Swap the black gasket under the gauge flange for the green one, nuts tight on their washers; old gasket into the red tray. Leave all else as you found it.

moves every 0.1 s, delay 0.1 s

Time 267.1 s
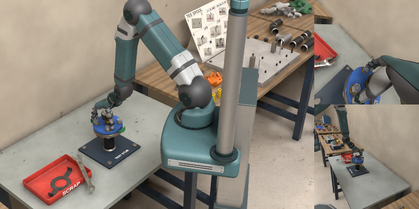C534 R448790659502600503424500565088t516497625i523601625m504599625e486652626

R525501543506501495500i499498500m500499500
R501503527502501498500i499499500m497492501
R480502496497501502500
R466501465493500505500m499500500
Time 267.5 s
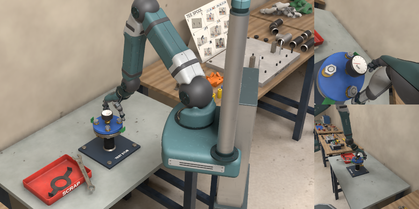C534 R455791673507599509424500565086t514496624i521597625m504597625e492654633

R455500449492500507500m500501500
R453499450492501508500t513508503m500501500
R477499461494501506500t503502501
R502496477t515507503
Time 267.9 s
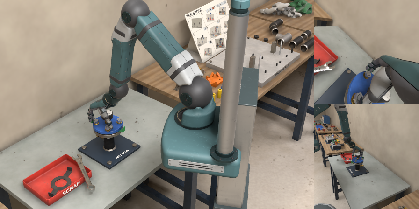C534 R439791654499600498424501565091t507490622i521597626m504597625e483654625

R525499506502501498500
R538499535507500494500t500501500
R547500552509500492500m498494500
R548500554509501492500m499495500
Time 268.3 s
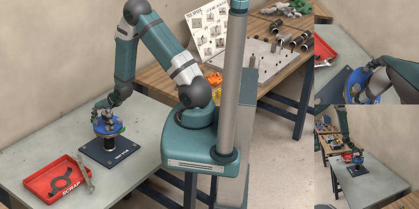C534 R448791659502600503424500565087t516497625i523601625m504599625e485652626

R525501543506501495500m500499500
R501503527502501498500m497493501
R480502495497501502500
R466501465493500505500
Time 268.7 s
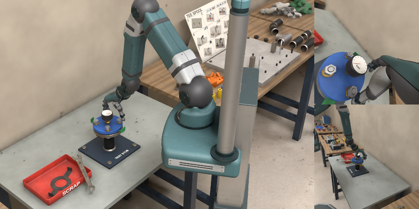C534 R455791673507599509424500565086t514496624i521597625m504597625e491654633

R456500449492500507500
R452499452492501508500t513508503
R469500469494501505500t503502501
R485499488t515507503
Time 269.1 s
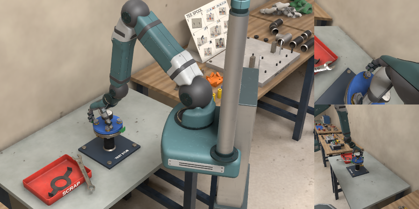C534 R439791654499600498424501565092t507489622i521597626m504597625e483654626

Rt505506501
Rt500502500
R502499498t499500500
R508498491500500501500
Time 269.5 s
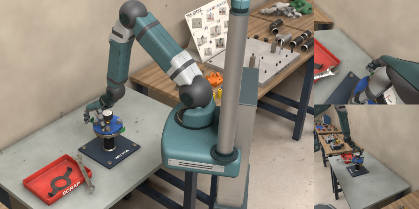C534 R437791653498600497424500565084t516498625i521597626m504597625e481654624

R516497489500500500500t499499500
R529498509503500497500
R539500536507500494500
R547501552509500492500
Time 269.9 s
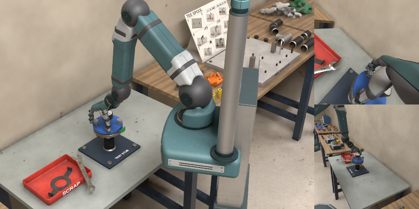C534 R444790654499600500424500565089t515497624i522598625m506604625e484652624

R548501554509501492500
R525501543506501495500
R501503527502501498500
R480502496497501502500
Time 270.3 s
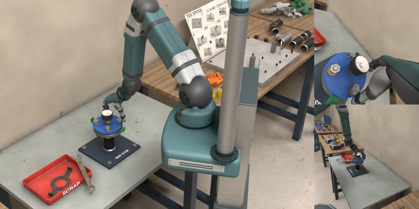C534 R456791672508599509424500565086t515497624i522598625m504597625e491653633

R466501466493500505500
R456500449491500507500t508502501
R454499450492501508500t514509503
R477499460494501506500t503503501
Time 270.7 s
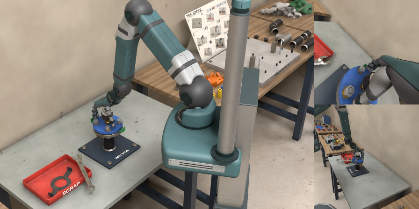C534 R442791658501600500424501565087t510494623i521597626m504597625e486654628

R502496477t514507503
R525499507502501498500
R538499535507500494500t500501500
R547500552509500492500t499499500
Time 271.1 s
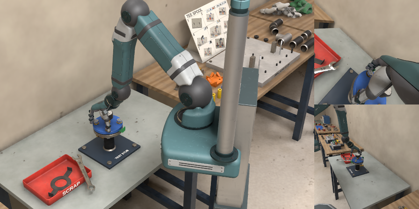C534 R444791654499600500424500565088t516498625i522598625m506604625e483653624

R548501554509501492500
R525501543506501495500
R501503526502501498500
R480502495497501502500
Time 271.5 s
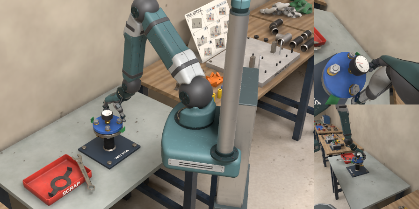C534 R456791672508599509424500565086t515496625i522598625m504597625e491653633

R466501465493500505500
R455500449492500507500t508503501
R454499450492501508500t510508503
R477499461494501506500t502503501
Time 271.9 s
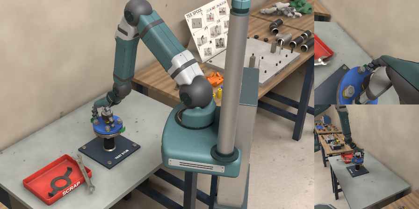C534 R442792658501600501424500565087t509494623i521597626m504597625e485654628

R502496477t514507503
R526499507502501498500
R538499535507500494500t501501500
R547500552509500492500t499500500
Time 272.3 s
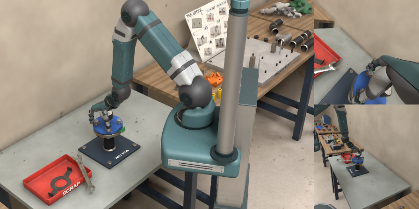C534 R444791654499600500424499565089t516497625i522598625m506604625e483653624

R548500554509501492500
R525501543506501495500
R501504526
R480503495497501502500
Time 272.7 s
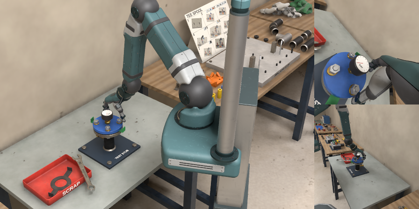C534 R456791672508599510424500565086t515497625i522598625m504597625e491653633

R466500466493500505500
R455499449491500507500t509502501
R454499450492501508500t513508503
R477499460494501506500t503502501
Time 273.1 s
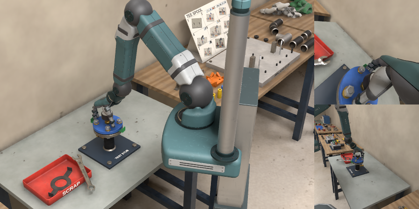C534 R442792658501600500424501565087t509495623i521597626m504597625e485654628

R502497477498501503500t514507503
R525499507502501498500
R538499535507500494500t500501500
R547500551509500492500
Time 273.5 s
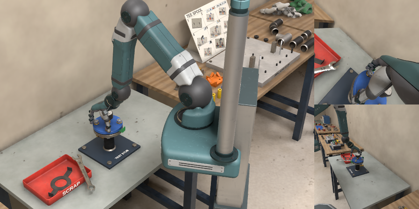C534 R444791654499600500424500565088t516498625i522598625m506604625e483653624

R548501553509501492500
R525501543506501495500
R501503527502501498500
R480502496497501502500
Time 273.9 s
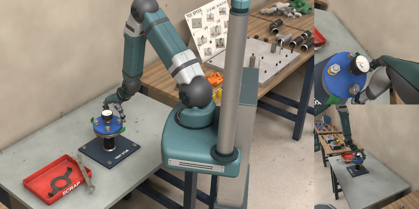C534 R456791672508599509424500565086t515497624i522598625m504598625e491653633

R466501465493500505500
R455499448491500507500t508502501
R452499451492501508500t514509503
R469500469t503503501
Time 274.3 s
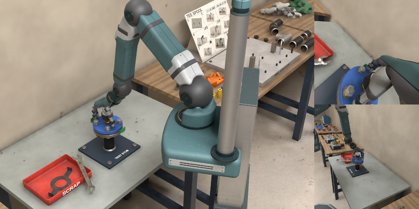C534 R442792658501600500424501565087t509494623i521597626m504597625e485654628

R486499488498501503500t514507503
R496501498499501501500t505505501
Rt501501500
R501499498t499500500
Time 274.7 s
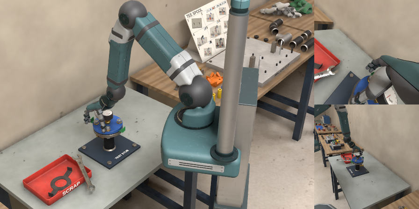C534 R436792653497600497424500565084t517497625i521597626m504597625e481655624

R508498491
R516498489
R529498509503500497500
R539500536507500494500
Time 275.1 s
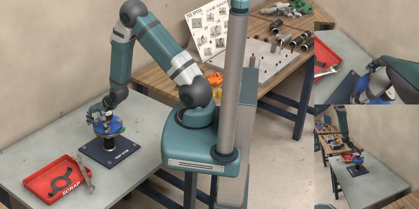C534 R441791650497600497424500565085t516497624i521597626m505599625e482653623

R547501552509500492500
R548501554509501492500
R525501544506501495500
R501503527
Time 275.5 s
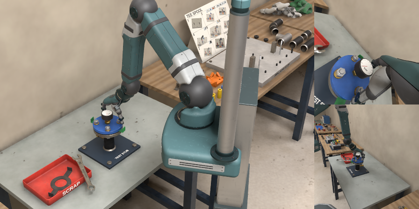C534 R456791669507599509424499565089t515497624i523601625m505600625e490653631

R480502496497501502500
R466500465493500506500
R455499449492500508500
R454500451492501508500t509508502
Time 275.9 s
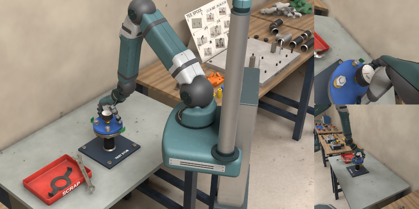C534 R448792664503600504424500565088t511493623i521597626m504597625e488654631

R477499461494501505500t502502501
R502497476t516504503
R523498506503501498500t517507503
R538500536506501494500t504502501
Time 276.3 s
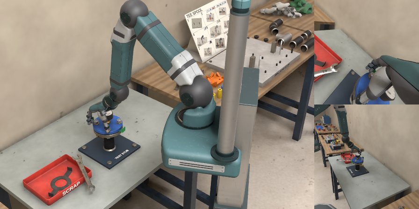C534 R441791650498600498424500565086t514496624i521597626m504598625e482653623

R548501554508501492500t501500500m498496500
R551501554508501492500t498499500m498495500
R534500535506501495500m500499500
R519500517m493492501
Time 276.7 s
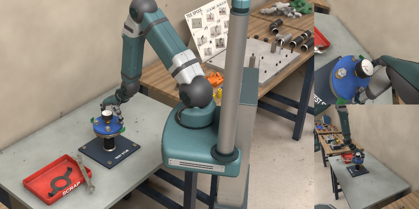C534 R456791668507599509423500564090t516497625i524601625m507603625e490653631

hold
Ri497491502
R503500501i498490502
R501495508501500499500i500493501
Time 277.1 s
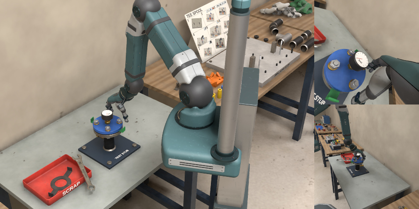C534 R460791671508599509425500566086t516496625i520598625m504597625e492653634

R500489514502498498500
R491480503502490494500i501499500
R480474484500481489500i501503500
R468477466500471484500
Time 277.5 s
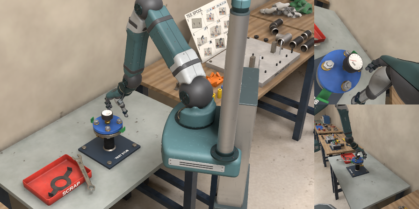C534 R458786673513598512419503559083t515496625i520593626m504597625e494650632

R462485456500464481500i501503500
R461492451500460480500
R464496448500458481500
R468499444500458482500
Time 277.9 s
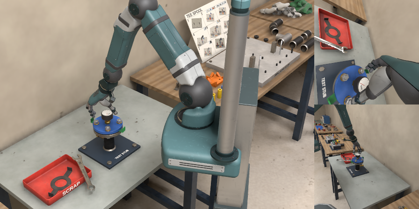C534 R444780656529593524405527513085t515496625i521597626m504597625e490645620

R472503442500458482500
R476511441500458483500
R480522441500458484500
R485536442499459485500
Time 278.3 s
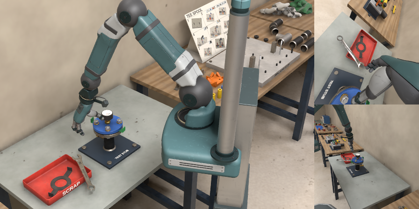C534 R434782635531585543423549459085t515496625i521597626m504597625e481646609

R490546445499462486500
R494551451499467489500
R497549458499471491500
R498538469499478493500
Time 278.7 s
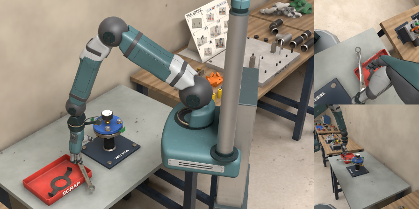C534 R429800614521580555462559429085t515496625i521597626m504597625e466659600

R499526479499485495500
R500513489500492498500
hold
R500500500
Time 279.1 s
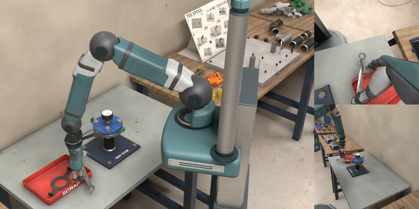C534 R429809607515580558481560423085t515496625i521597626m504597625e459670594

hold
hold
hold
R500500501
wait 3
Rt505503501i500503499m500501500
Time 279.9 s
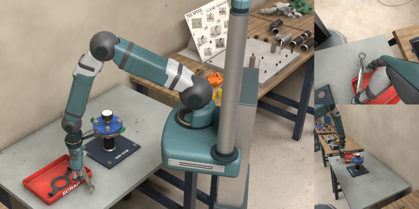C534 R428809607515580558480560423085t515496625i521597626m504597625e459670594

Rt530519500i501515495m500509500
Rt554548488i503529487m500526497
Rt553573469i504537478m501547484
Rt522584454i504533476m501542482
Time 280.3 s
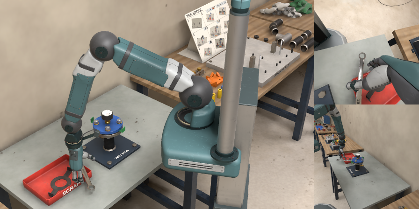C534 R428809607515580558480560423077t556523622i523617618m504613625e459670594

Rt490568458i503520482m501527484
Rm500510491
Ri500499500
Rt494503500i499483511m500491505
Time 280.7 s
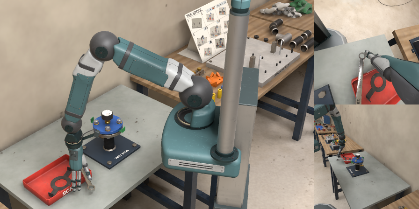C534 R428809607515580558480560423030t561601576i527643598m504649607e459670594

Rt502497502i497458515m500468514
Rt504495504i497448507m500447509
Rt503496502i498457497m500448499
Rt505496501i499478494m500467494
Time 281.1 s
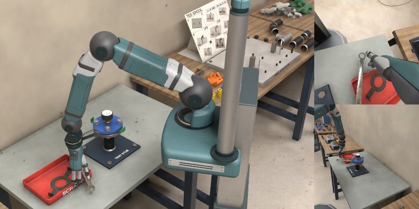C534 R428809607515580558480560423000t560599578i523596611m504608619e459670594

Ri500491496
Rt504498501i500496498m500495497
Rt502499501
R500505501t500499501
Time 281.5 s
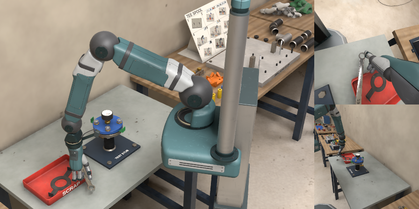C534 R428809607515580558480560423000t565596579i523581605m504585612e459670594

R501514501
R501523501
R501530501
R501528501500502500500
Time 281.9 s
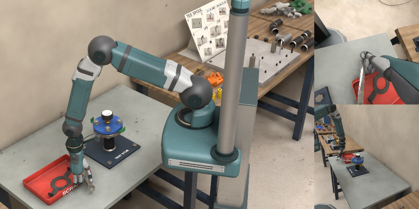C534 R429816607515580558480560423000t564596579i523580605m504584611e457674595

R503522501500505500500
R505513502500509500500
R508506503500513501500
R510502504500516500500
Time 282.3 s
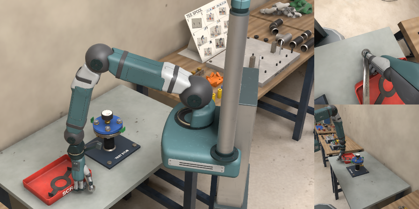C534 R430824608520580557473560425000t564595579i523580605m504584611e454682596

R511500504500518500500
R511500503500518500500
R511500502500518500500
R511500501500517500500
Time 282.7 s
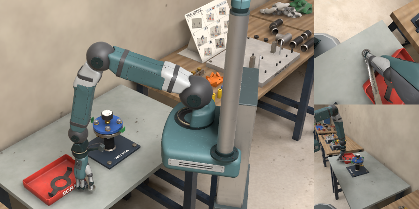C534 R435824609533580550456560434000t564595579i523580605m504584611e454681598

R510500501500516500500
R507500501500512500500
hold
R501499500t500501500
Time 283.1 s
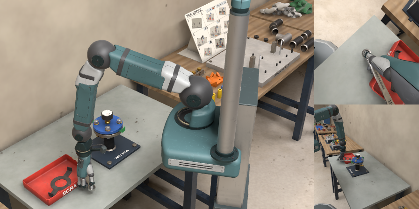C534 R439824609543580542443560444000t564595579i523580605m504584611e455681600

hold
hold
Ri499487493m500485492
Rt500499500
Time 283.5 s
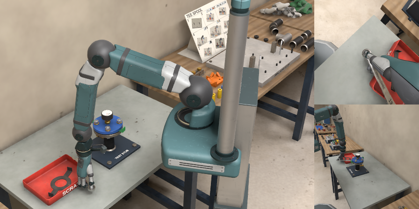C534 R439824609543580542443560444000t564596580i523580605m504584611e455680600

Ri500488492m500486492
R500500500i500497498
Ri500497497m500496497
Ri500496496m500495496
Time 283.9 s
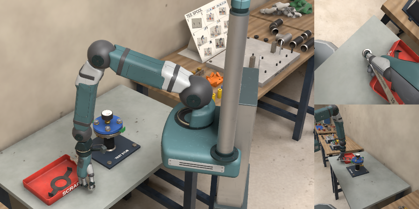C534 R439824609543580542443560444000t564596579i523567598m504568602e455680600

Ri500494496m500494495
Ri500495496m500495495
Ri500496496m501496496
Rm501497497
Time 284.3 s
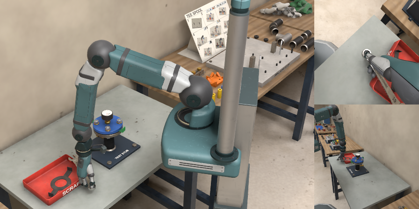C534 R439824609543580542444560444000t564595580i523563594m504563598e455681600

Ri500497497m500497497
hold
Ri500498498m500498498
hold
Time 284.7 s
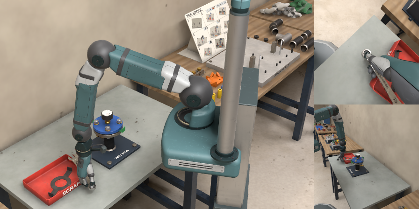C534 R439824609543580542444560444000t564594581i523562592m505560595e455681600

Ri500499499
R500498500
R500489500
R500478500
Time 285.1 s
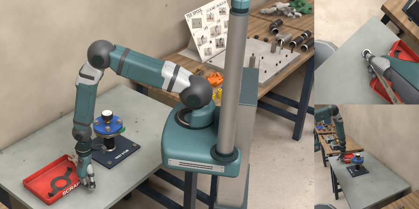C534 R439824609543580542444560444000t565594580i523562592m505559595e455680600

R500461501500502501500
R499449503500507501500
R497445509500521500500i500499500
R496450514500535500500
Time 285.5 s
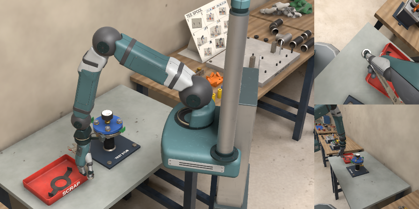C534 R439807610545580540439560448000t565594580i523562592m505559595e460668600

R496458518500541500500
R497467517500539500500
R498476513500530500500
R498483508500520500500
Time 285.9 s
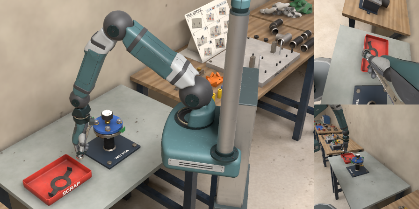C534 R438791615559580510421560486000t565594580i523563593m505559595e470656603

R499491504500510500500
hold
hold
R500500500500500500500
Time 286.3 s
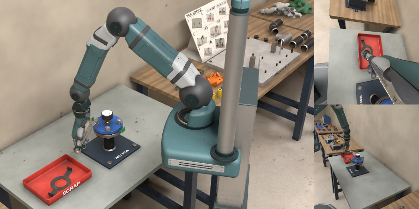C534 R438788616560580503420560497000t565594580i523563593m505559595e472653605

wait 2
R499507500500502500500
R498514501500504500500
R498517505500505500500
R498514510501504501500
